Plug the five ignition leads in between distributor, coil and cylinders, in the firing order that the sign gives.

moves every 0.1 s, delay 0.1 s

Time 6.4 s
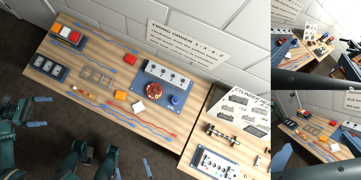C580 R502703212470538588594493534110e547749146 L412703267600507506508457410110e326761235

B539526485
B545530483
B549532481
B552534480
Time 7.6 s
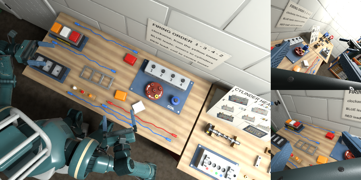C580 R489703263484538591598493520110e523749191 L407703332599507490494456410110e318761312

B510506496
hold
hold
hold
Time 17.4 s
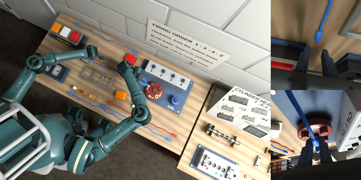C580 R522786312558577472543500590014e514719260 L418796362453585523456500410025e375733325

hold
hold
L499505500502500504500
L497510501504500508500
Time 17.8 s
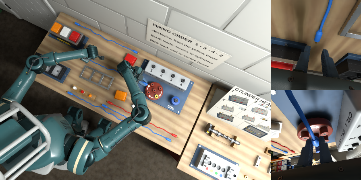C580 R522786312558577472543500590014e514719260 L418796362452585523456500410025e376733324

L497515501505500511500
L497516501506501512500
L497516501505501510500
L498516501503500506500
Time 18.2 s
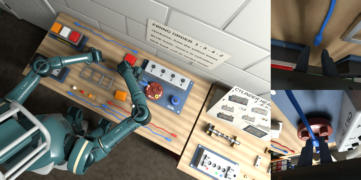C580 R522786312558577472543500590014e514719260 L417802363439574530456500410025e385739319

L499515501502500503500
L500514500
L500508500
hold
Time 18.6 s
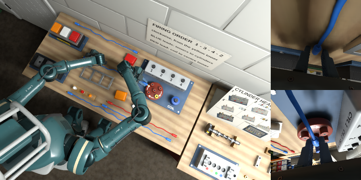C580 R522786312558577472543500590014e514719260 L417808363436570532456500410025e388742315

L500502500499500500475
hold
hold
hold
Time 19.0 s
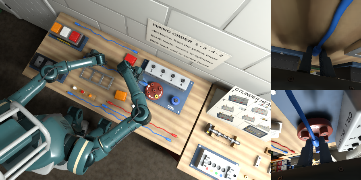C580 R522786312558577472543500590014e514719260 L417808363436570532456500410015e389743315

hold
hold
hold
R498495502502501503500 L501496499499498495500
R495491504505503506500 L504490500499496490500
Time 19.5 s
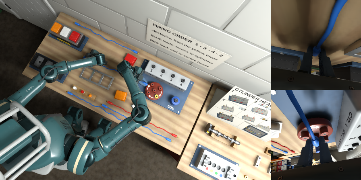C580 R522785312557578473544500590014e514719259 L417808363438572531456501410015e387742316

R490490507508504509500 L507485503499494485500
R487492510511505511500 L511485504499493483500
R484494512512506512500 L513486506499493483500
R483496513511506512500 L514487507498493483500
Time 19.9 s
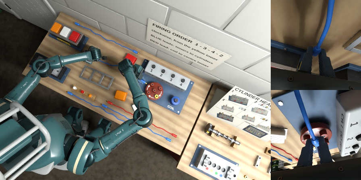C580 R517782316542589481551494586014e517717256 L421802365454585525466509406015e379736322

R482497514511505512500 L515487507498493482500
R481497516512505513500 L516486508499494482500
R480496516512506513500 L516487508499494482500
R479496517512506512500 L517487509499493482500
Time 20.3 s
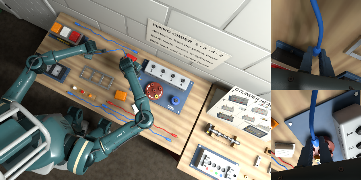C580 R509780322524597495559490580014e518718254 L428796368475595520478514403015e373733325

R478497518512505512500 L518486509499493482500
R477497518512505513500 L518485510499493482500
R476497519512506513500 L519484511499493482500
R475497521512506512500 L520484511499493483500
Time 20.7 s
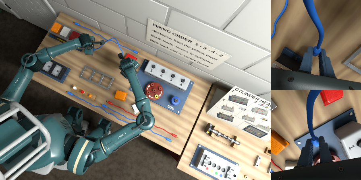C580 R499779330505599511568488572014e519721252 L436790372500599517493517402015e369731327

R474497522512505512500 L520484512499493483500
R473496522512505512500 L521483512499493482500
R472496522511505512500 L521482513499493482500
R472496524511505512500 L522481513499494483500
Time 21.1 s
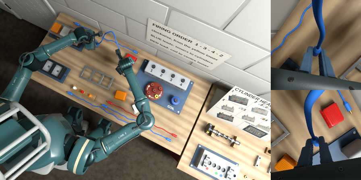C580 R487778340490595528576489565014e518724253 L445782377524596516508515401015e368731328

R471497525512506513500 L522481514499493483500
R470497526512506513500e496507506 L523481514499493482500
R469497526512505512500 L523482514499493482500
R470497526512505512500 L523483514499493482500
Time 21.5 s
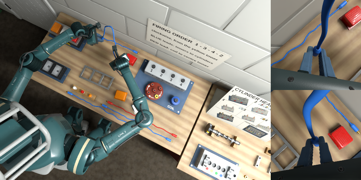C580 R474776351476586545582494556014e516728256 L454774383546587518521509403015e369731327

R472500524511505512500 L522485514499493483500
R475503522510505511500 L519489512500494484500
R482505516508504508500 L514497508500495487500
R490507510506503505500 L508503505499496490500
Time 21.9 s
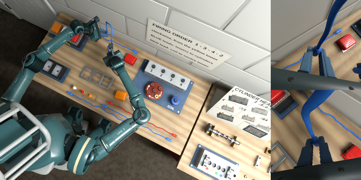C580 R463777360467574559587499550014e513733259 L462770388563574522531502405015e371733326

L505502503
L502501501
L500500500501500500500
R500500500
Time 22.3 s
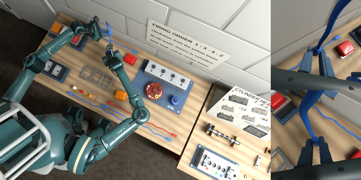C580 R463779361466572561587500549014e513735259 L464771389566571523533501405015e371735326

hold
hold
B499499500
B499496499
B499492499
